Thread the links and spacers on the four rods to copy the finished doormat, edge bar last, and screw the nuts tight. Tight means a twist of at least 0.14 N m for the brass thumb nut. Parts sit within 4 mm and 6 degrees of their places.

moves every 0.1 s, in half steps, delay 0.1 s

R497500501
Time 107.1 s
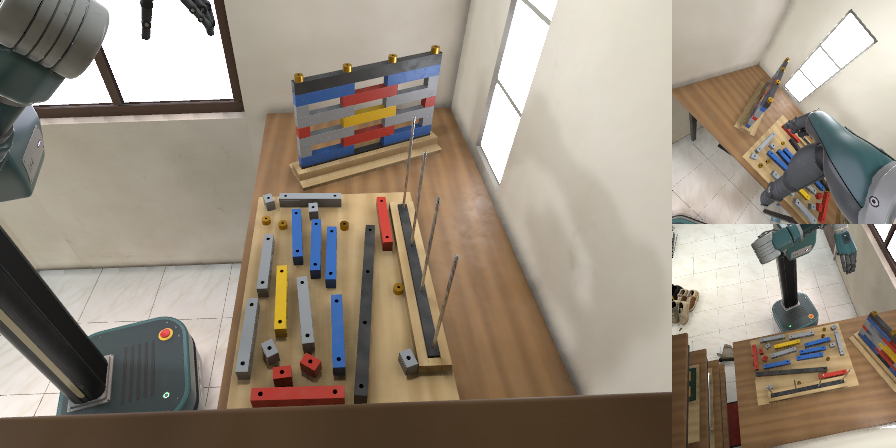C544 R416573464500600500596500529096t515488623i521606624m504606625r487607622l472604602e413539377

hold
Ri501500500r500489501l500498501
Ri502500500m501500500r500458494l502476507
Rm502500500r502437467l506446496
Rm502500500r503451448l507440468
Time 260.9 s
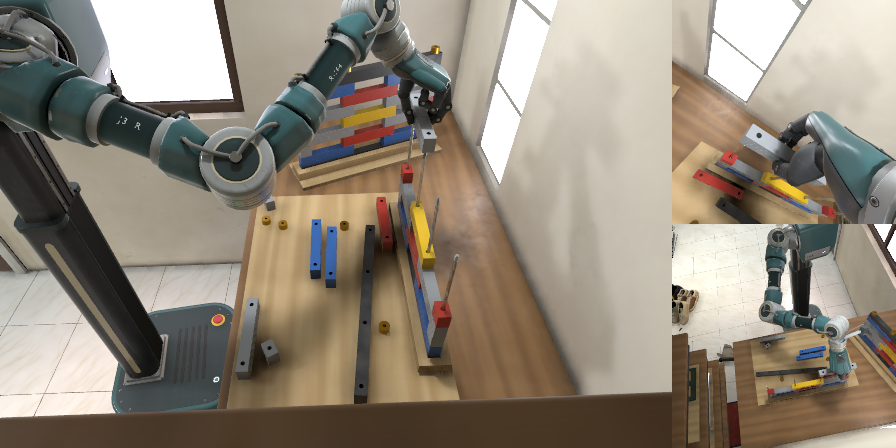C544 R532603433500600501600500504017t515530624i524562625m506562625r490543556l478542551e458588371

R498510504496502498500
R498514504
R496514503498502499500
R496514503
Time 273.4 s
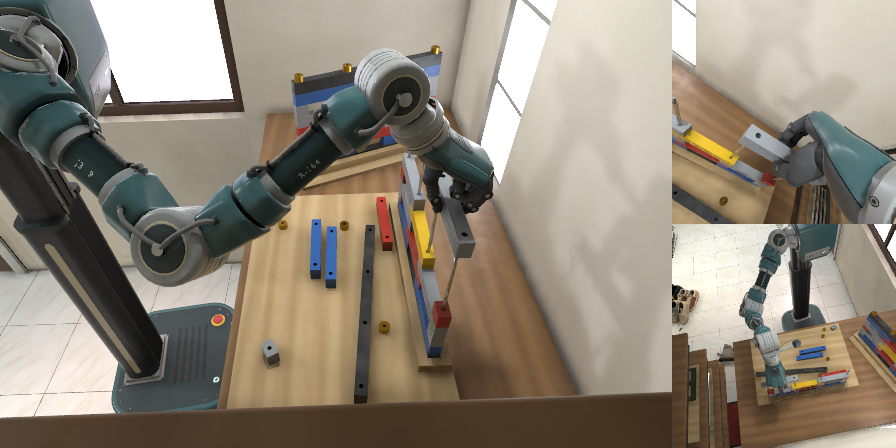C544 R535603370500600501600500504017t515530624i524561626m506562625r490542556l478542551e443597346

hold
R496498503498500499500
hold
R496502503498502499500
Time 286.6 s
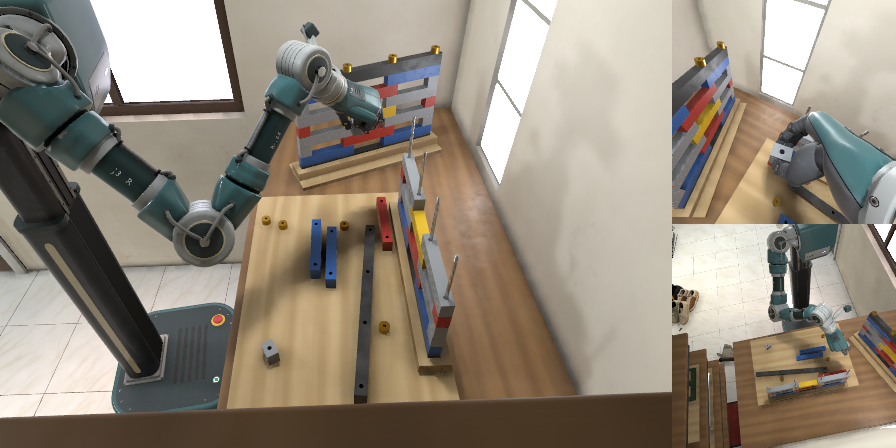C544 R507612447496591541599500510017t515530624i524562626m506562625r490543556l478542551e441621380

R585436490499512497500
R584458494
R576482499
R556504501
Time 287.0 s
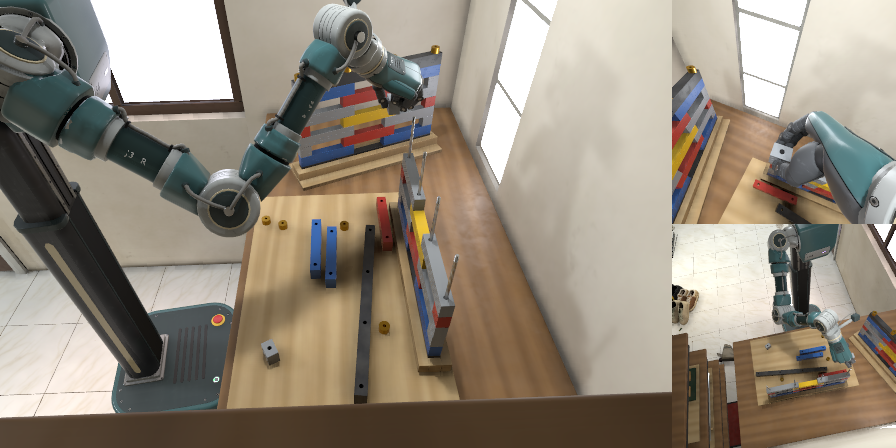C544 R525601445499591541600500504017t515530624i524562626m506562625r490543556l478542551e450609385

R533514502
R512512502
hold
hold
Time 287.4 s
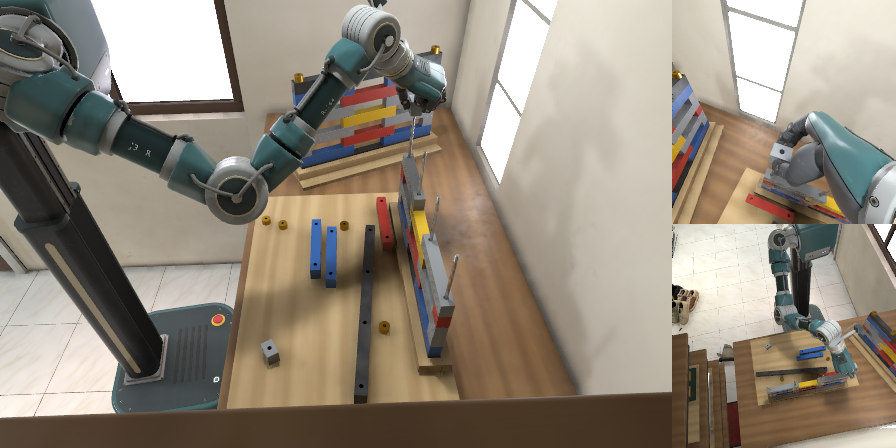C544 R532603445499591541600499504017t515530624i524562626m506562625r490543556l478542551e451608386

hold
hold
R497500501
hold
hold
R496498503
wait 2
R496504503502506501500
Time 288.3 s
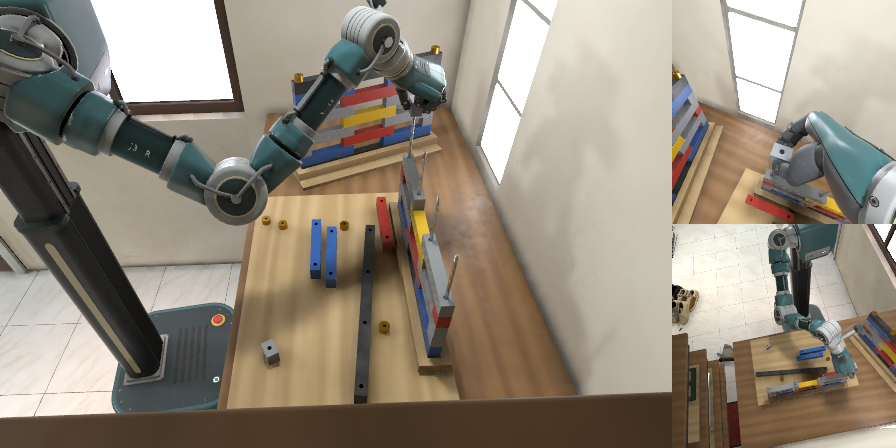C544 R532603445499591541600499504017t515530624i524562626m506562625r490543556l478542551e451609386

R496510503503508499500
R496512503503506499500
R497512501
R497514501500502500500
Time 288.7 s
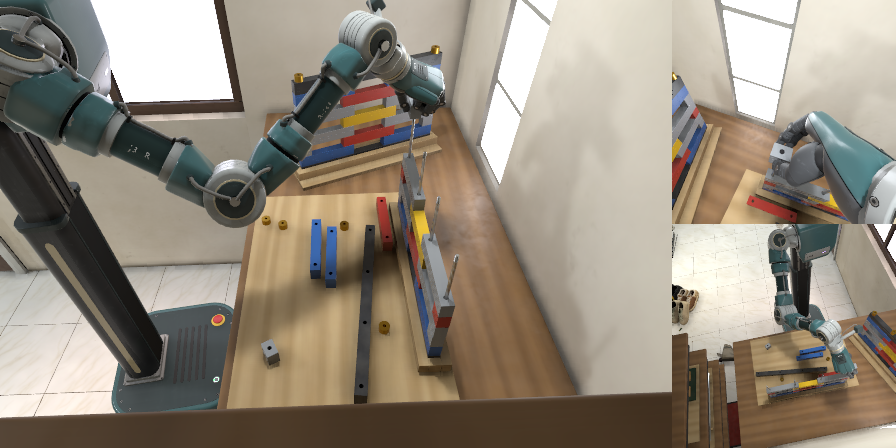C544 R531605445501590543600499500017t515530624i524562626m506562625r490543556l478542551e450611386

R497516501
R497518501
R497516501
R497510501
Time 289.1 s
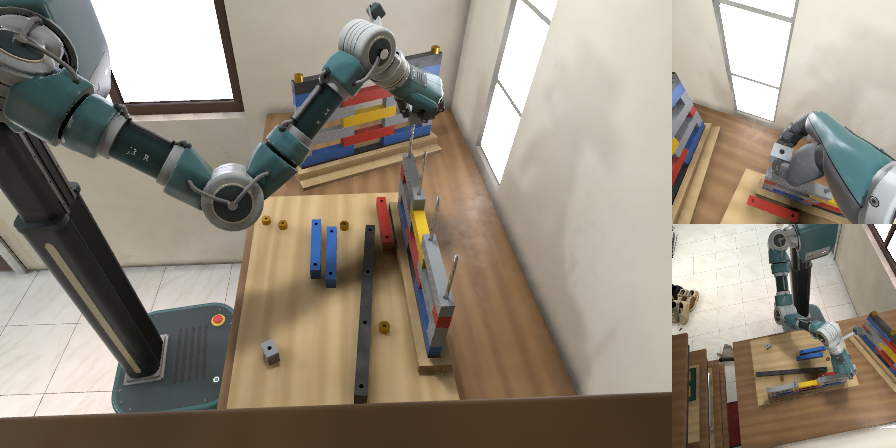C544 R532609445501590543600499499017t515530624i524562626m506562625r490543556l478542551e448612385

hold
hold
R496514503
R496534503
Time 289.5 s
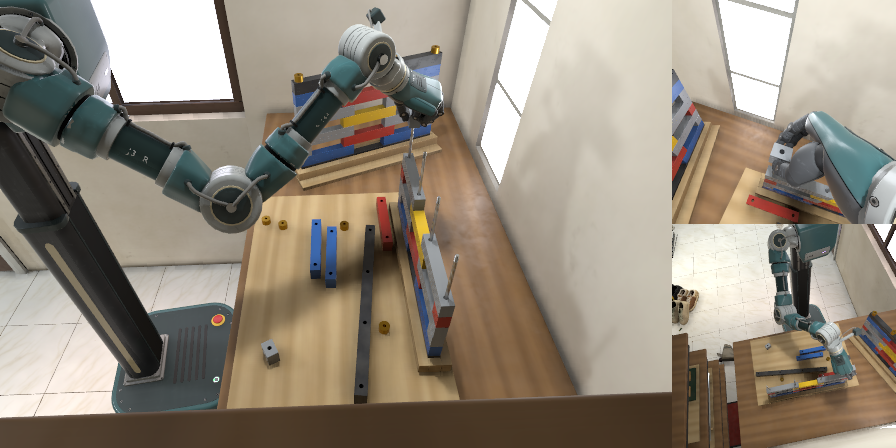C544 R532610445501590543600499499017t515530624i524562626m506562625r490543556l478542551e448613385

R497558501e482520490
R497568501e479524488
R497568501
R496558503
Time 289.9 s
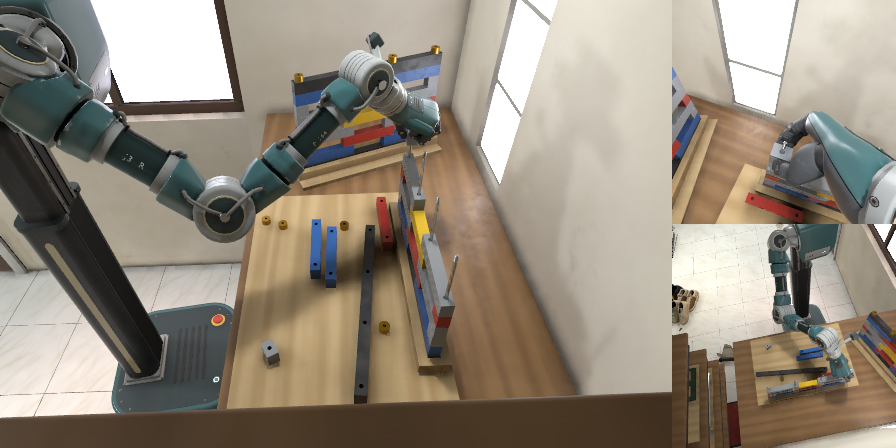C544 R532623445501590543600499499017t515530624i524562626m506562625r490543556l478542551e444618383

R496542503
R496526503t502513497i499492498m500494498
R499512502t501504499i499497499m500498499
R499506502t500499500i500501500m500501500
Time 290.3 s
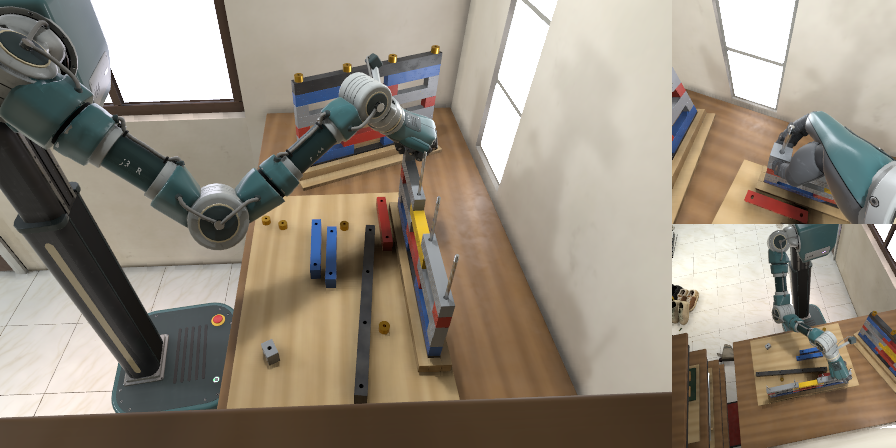C544 R532630445501590543600499499018t515529624i524562626m506562625r490543556l478542551e441620383

Ri500502500m500502500
Rt500499500i500502500m500502500
Rt500498500i500502500m500503500
Rt500494500i500507500m500505500r500499501l500499501
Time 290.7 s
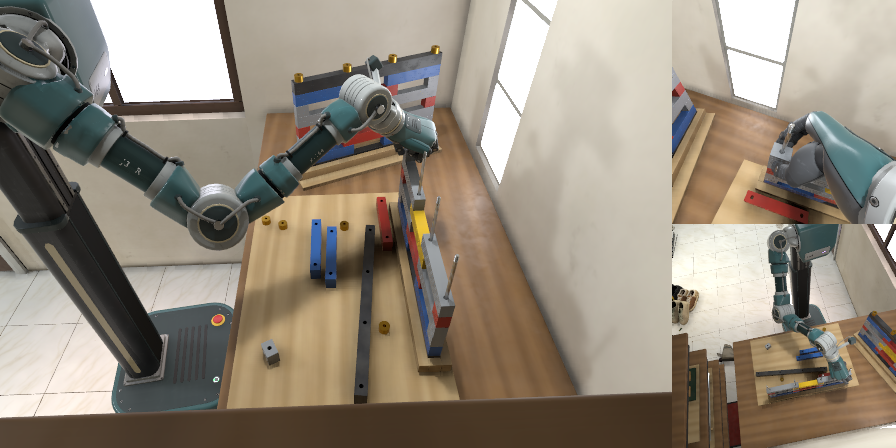C544 R532631445501590543600499499022t515527624i524564626m506565625r490543556l478542551e441621383

Ri500507500m500506500r500497503l500498504
Rt500497500m500504500r500498506l500499503
Rl501498503
R496494500r500500503l501499504
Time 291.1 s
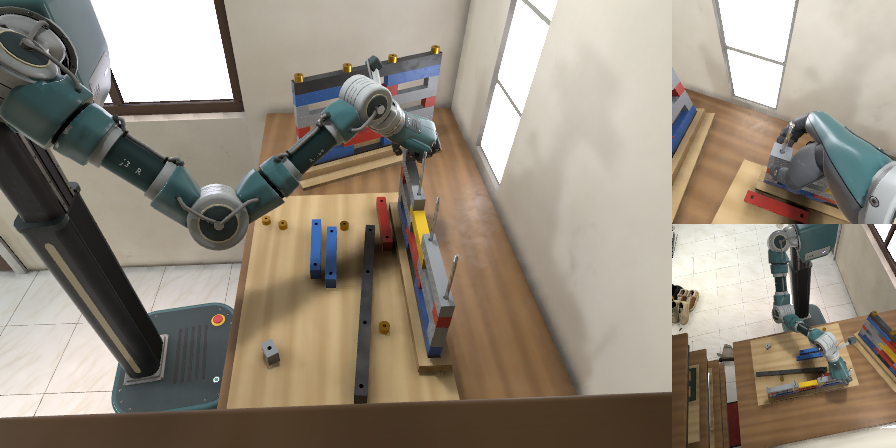C544 R532631445501590543600499499033t515523624i524571626m506571625r490540561l478540555e441621383

R496478491r500500502
R496462482496500500500r500500502l500501503
R500460479484498500500r500500502l500500502
R499470481472496501500r500500502
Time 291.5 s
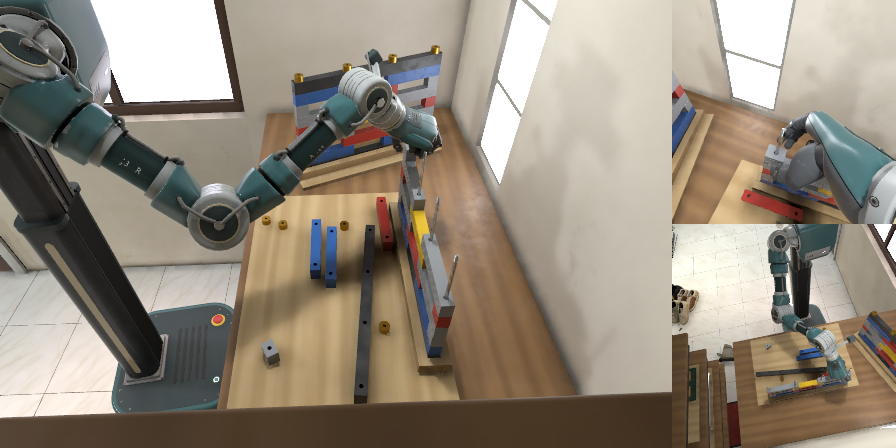C544 R532625442501592539600499499033t515523624i524571626m506571625r490540564l479539559e443618382

R498478483465496501500r500500502
R492482482463496500500
R470482484468496500500
R442486489477496501500t500499500i500501500m500502500
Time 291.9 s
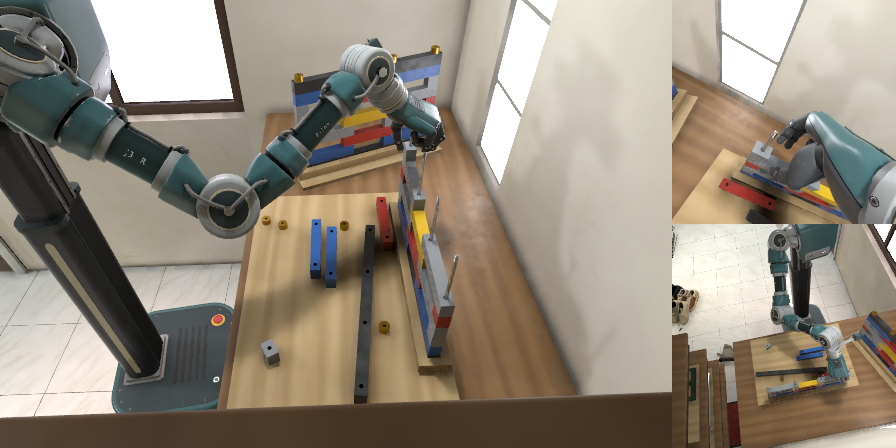C544 R530621437500599515600500502033t515523624i524571626m506571625r490540566l479539559e448612381

R413498496487498499500
R406514501494500494500
R427530508496502482500
R457542511496502470500
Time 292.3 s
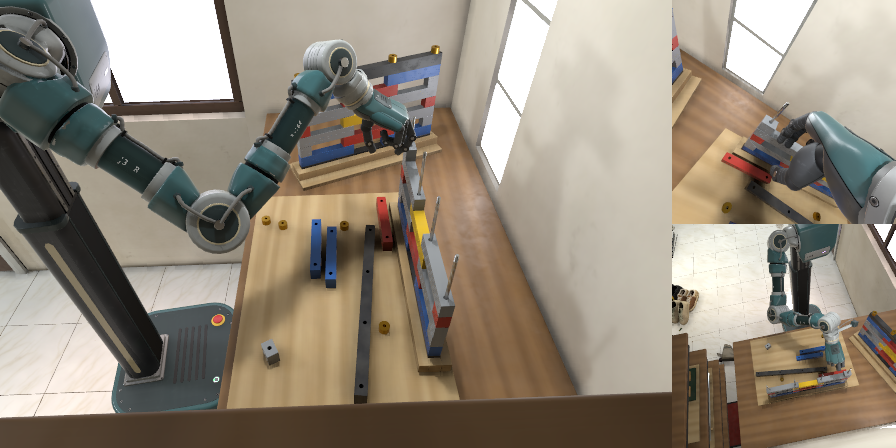C544 R514624436506599509600494503036t515522624i524572626m506573625r490540566l479539559e440620376

R480556516495502463500
R488566518494502460500e446540475
R490570518494502460500
R490570518494502460500
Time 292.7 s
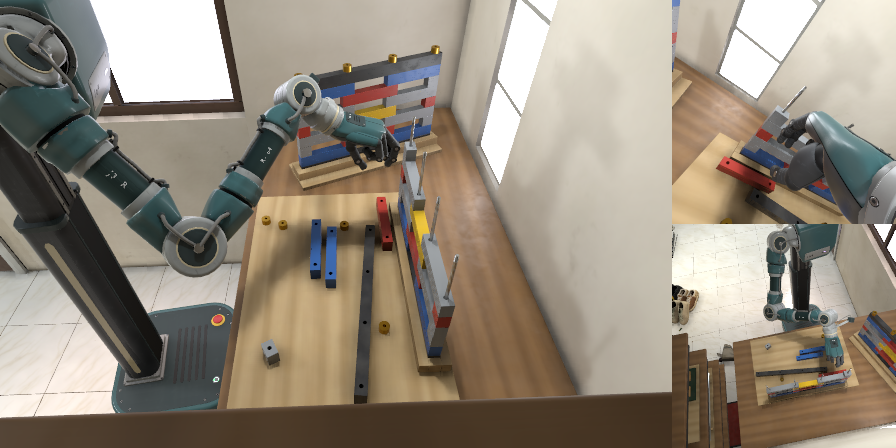C544 R512636439532595504595468501036t515522624i524572626m506573625r490540566l479539559e429628371

R493572517493502462500
R497574514495502468500
R506586510497500480500
R515592506e484512509
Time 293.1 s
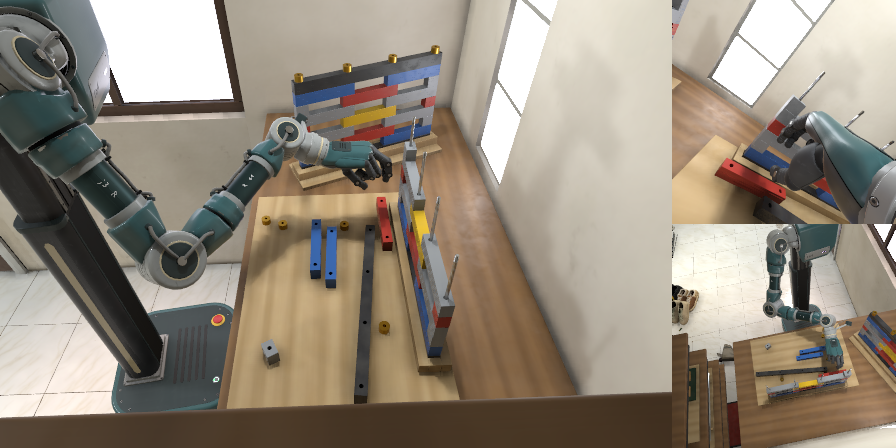C544 R513652442552586501586448502036t515522624i524572626m506573625r490540566l479539559e419635372

R516580504e494506511
R511556501e497504510
R502530501
hold
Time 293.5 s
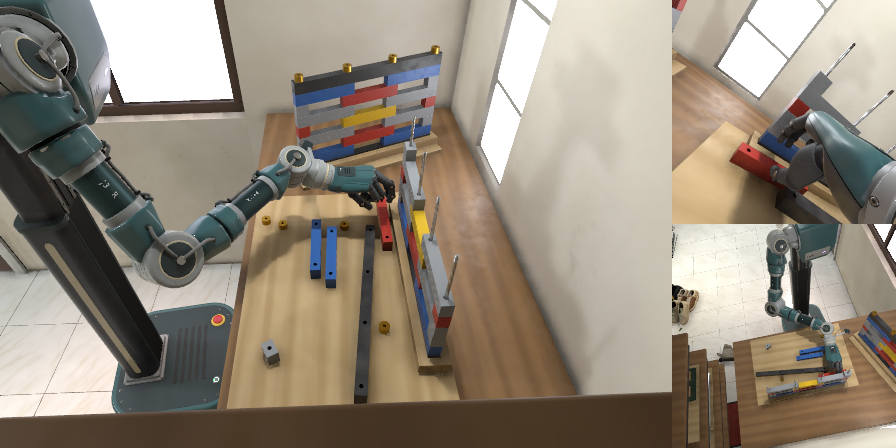C544 R516665442552585501585448502036t515522624i524572626m506573625r490540566l479539559e418636374

hold
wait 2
R502498501
R502496501
hold
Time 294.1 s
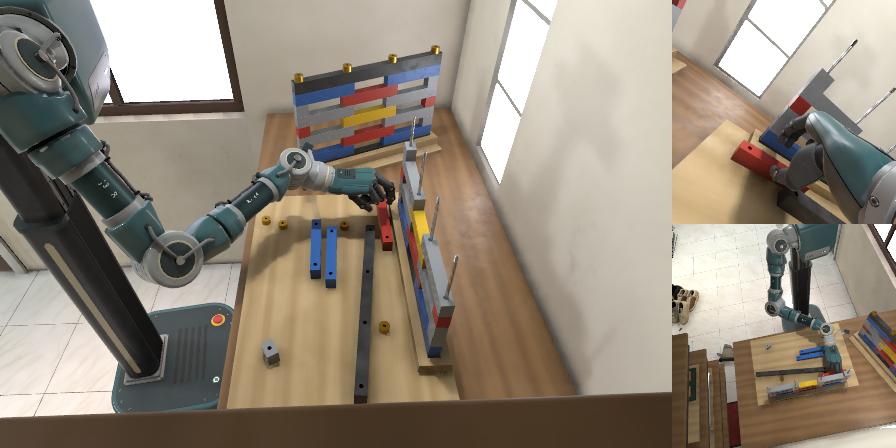C544 R516665442552585501585448502036t515522624i524572626m506573625r490540566l479539559e418636374

R497498501
hold
hold
R502506501
R508518502
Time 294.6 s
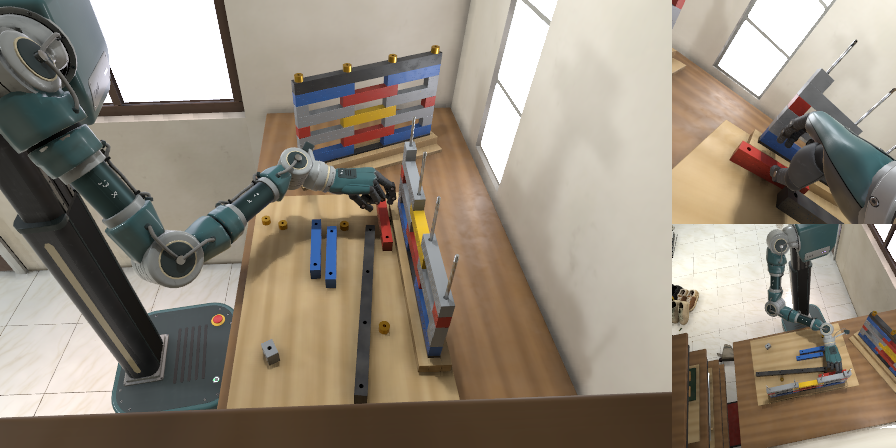C544 R516665442552585501585448502036t515522624i524572626m506573625r490540566l479539559e418636374

R511526501
R508526502
R502524501
R499524502t500501500i500497500m500499500
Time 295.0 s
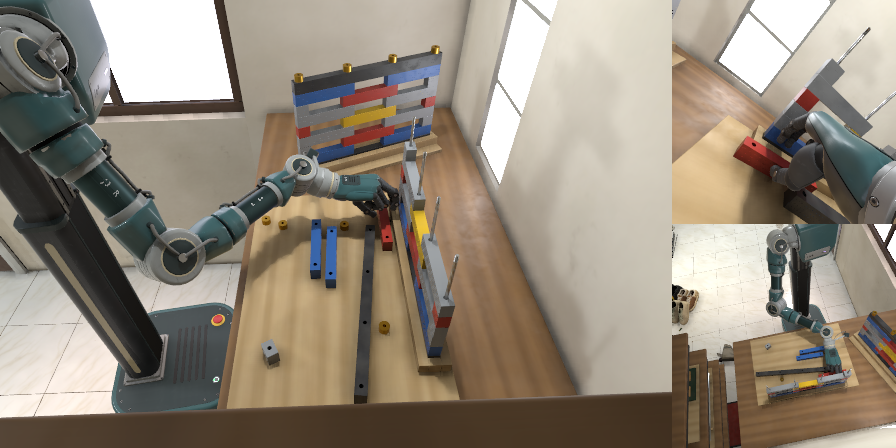C544 R518670442552585501585448502036t515522624i524572626m506573625r490540566l479539559e418636376

R499522502t500505500i500493500m500495500
R499520502i500493500m500495500
R499512502t500505500i500493499m500495500
Rt500504500i500498499m500495500
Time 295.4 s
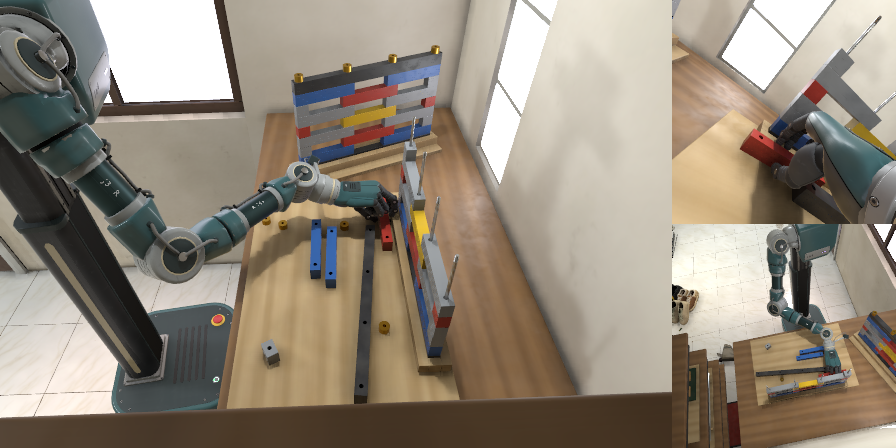C544 R519674442552585501585448502026t515526624i524566626m506568626r490540566l479539559e418637377

Rt501500500i500497499m500499500
Rt501506499i499494499m500496499r500500499l500500499
Rt501507498m500496498r500501498l500501498
Rr500500497
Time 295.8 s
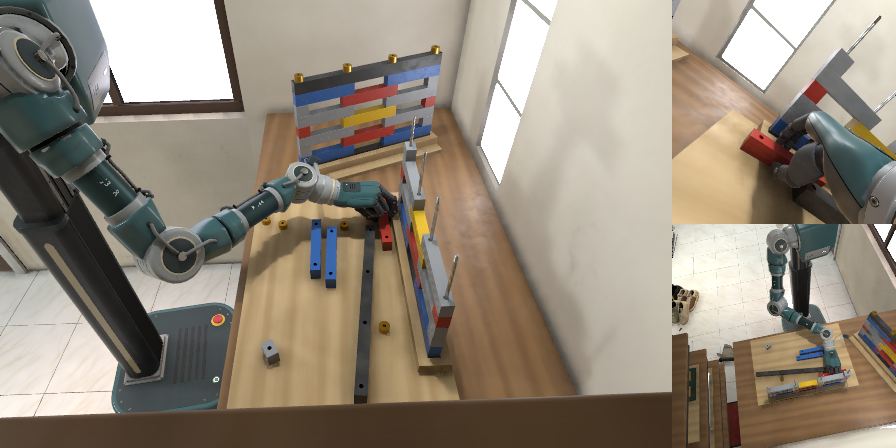C544 R519674442553585501585447502023t515528624i524565626m506566625r490540565l478539559e418637377

Rr500500497l501501498
R497502501499498502500r500501498l501500498
R494500499499494502500t500505499r500501498
R489498499499488502500
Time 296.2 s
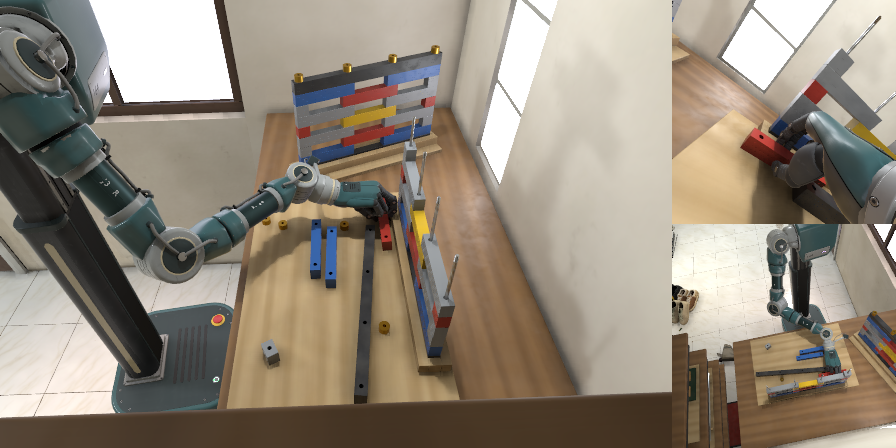C544 R518674442552585502585448503021t515529624i524565626m506566625r490541562l479540556e418637376

R485498498500482500500t500506499i499494499m500497500
R485500498500482500500t500507498i499493498r500500499l500500499
R488504498500486500500t500507498m500497499
Rt500503499i500496499m500499499
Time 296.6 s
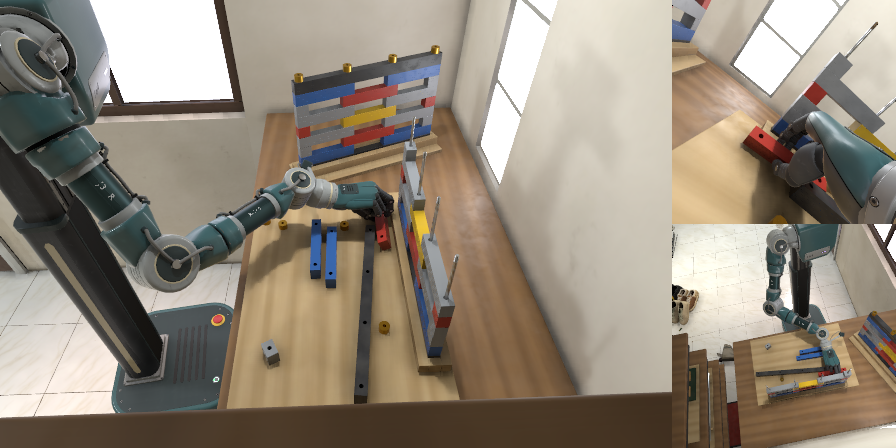C544 R516673441552585508584447513018t516531624i523565626m506564625r490541561l479540555e417636370

Rt500499500i500499500m500501500r500500501l500500501
Rt500498500i500501500m500502500
Rt500497500i500501500m500502500
Rt500496501i500501500m500503500
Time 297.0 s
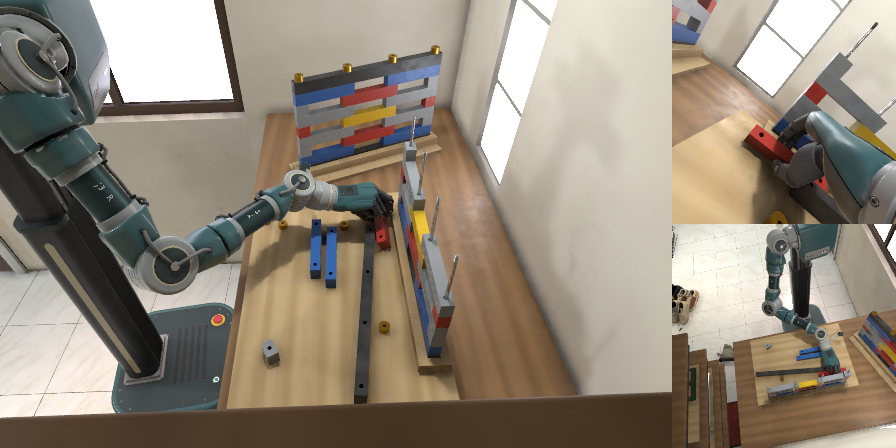C544 R516674441552585508584448513023t516529624i524568626m506566624r490541562l479540556e417635370

Rt500496500i500502499m500503500
Rt499494500i499507499m500506500r500500502l500500501
Rm500504501l500500502
Rt499495501i500504500r500500502l500499502
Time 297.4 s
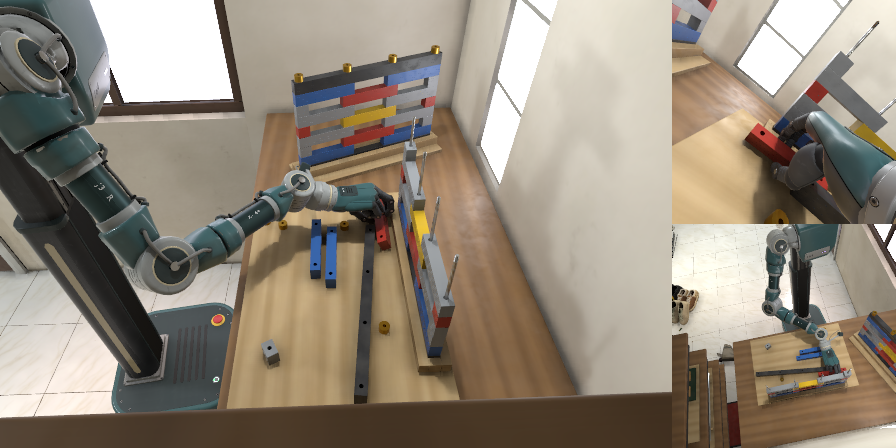C544 R516674441551585508584448513033t515525623i523574625m506572625r490541563l478540557e417636370

Rt499495501i501499500m500501500r500500502l500500502
Rt499494501
Rr500500502l501500501
R497502501t499494501
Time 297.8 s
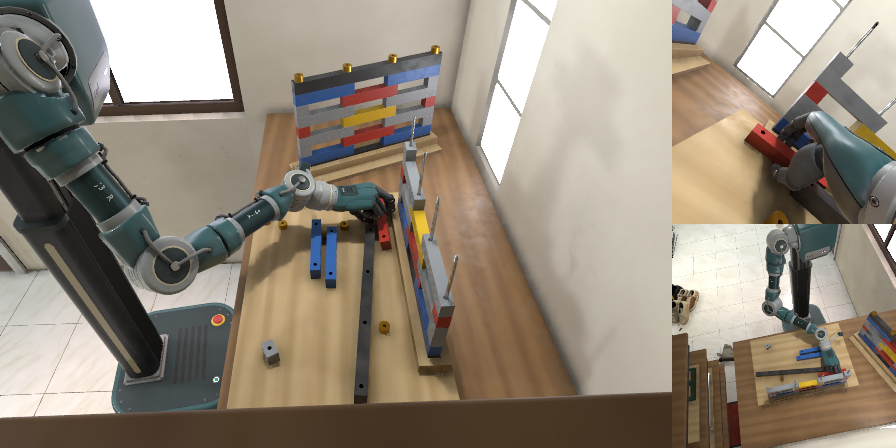C544 R516674441552585508584448513034t515524624i524573626m506573625r490541565l478540559e417635370

Rt499493501e506496497
hold
R497502501t500492501
hold
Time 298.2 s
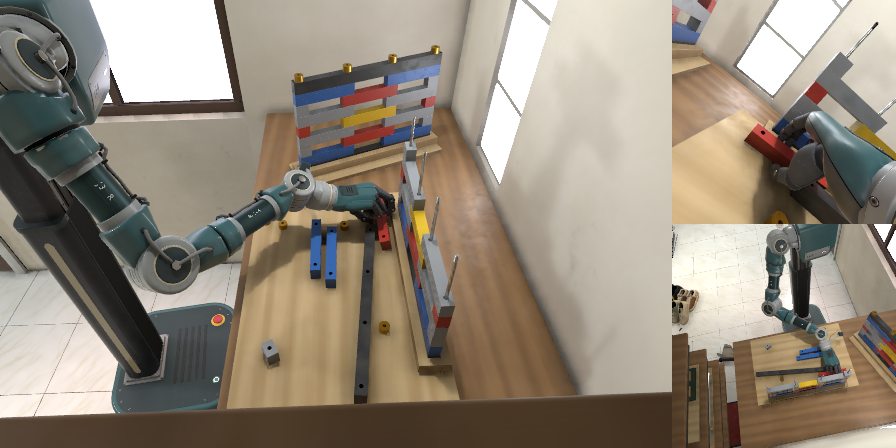C544 R516674441552585508584448513035t515523624i524573626m506573625r490541566l479539559e418635369

R496488500t500491501
R494468499t499493501i500499500
R496456495498500508500t500502500
R499458493497500519500t501513498i499496499m500497499r500500498l500500499
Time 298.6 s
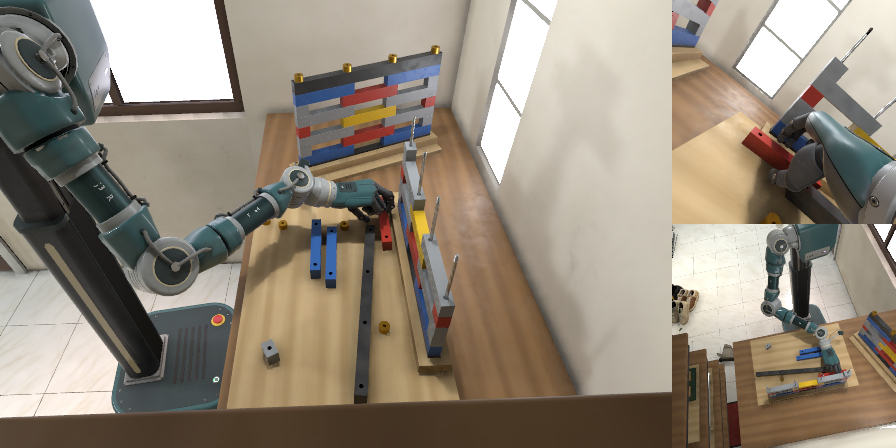C544 R515669441550586508585450513040t515518625i524573625m506573625r490541566l479539559e419634367

R499470493497500526500t500505499i500498500m500498500r500499500l500499500
R498480495496500523500t500505499i500497500m500498500l500499500
R497486496498498515500t500497500i500501500m500500501l500500501
R496490498500498509500i500501500
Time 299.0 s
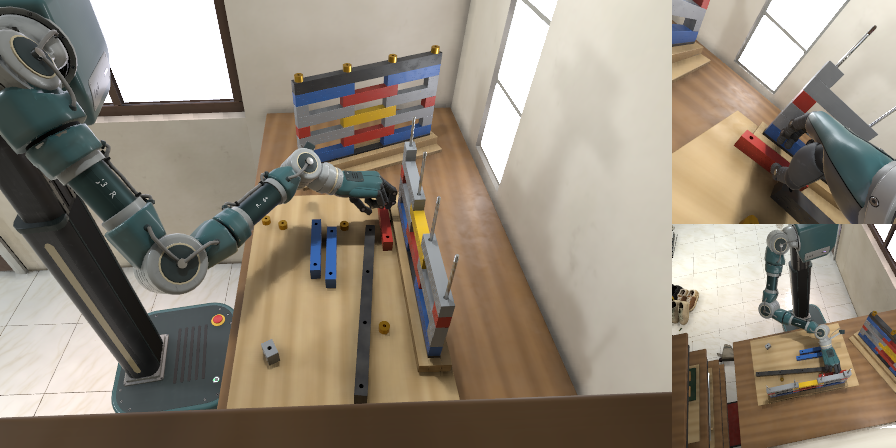C544 R515665439536593507592463515030t515525624i524570625m506571625r491540566l479539559e424630365

R496494498500500504500
hold
hold
hold
hold
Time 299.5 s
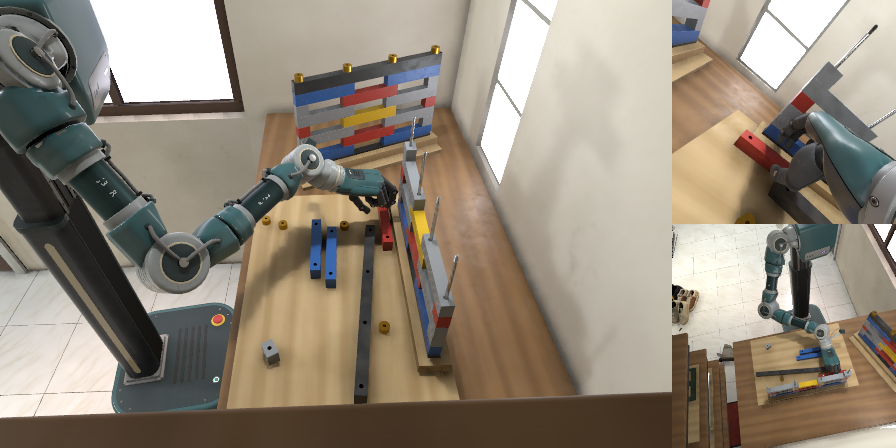C544 R514664439534594507593465515033t515523624i524571625m506571625r491540566l479539560e425629365

hold
R496500503
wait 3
R496500503500504496500t500499500i500501500m500501500
R496502503500508491500
R493504505501512482500m500501500
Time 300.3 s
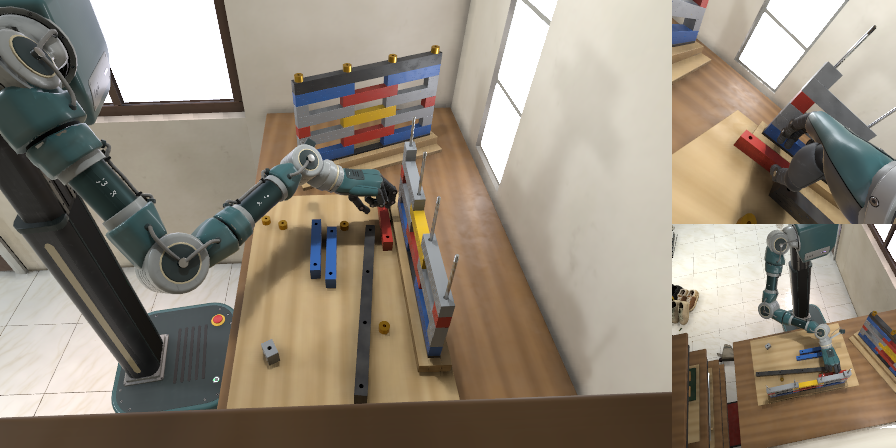C544 R514664439537593506592462512034t515522624i524572625m506572625r491540566l479539560e424630366

R493506505501514478500e473522520
R492506507503514479500e476520519
R494504506501512482500
R495502504501508487500
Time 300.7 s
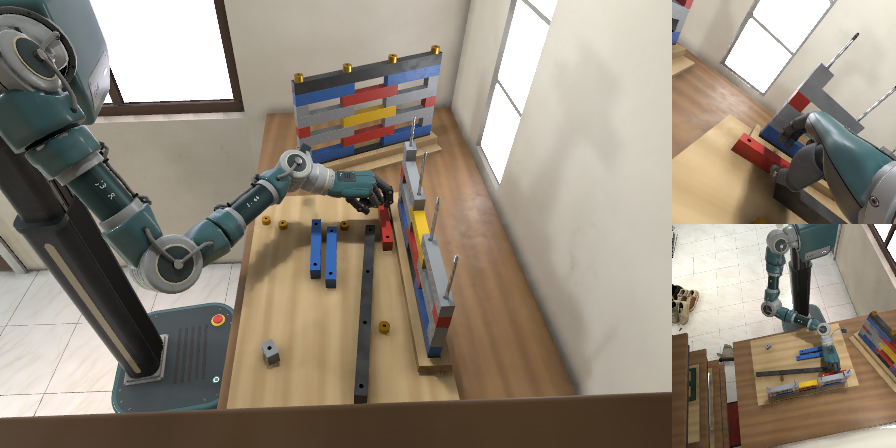C544 R514665440550587503586450503035t515522624i524572625m506572625r491540566l479539560e419635370

R496500503
hold
hold
R504510500
